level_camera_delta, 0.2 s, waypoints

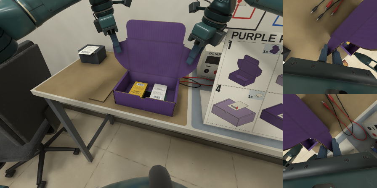R 178 202 413, -16 97 16, 74 1 67, 16. L -92 194 493, 23 97 6, 23 1 -97, 15. Base. Head 7 41. Camera 366, 0 66 75, 100 0 0

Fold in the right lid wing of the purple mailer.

R495499495500504500484 L502500492499496500485 B500500500
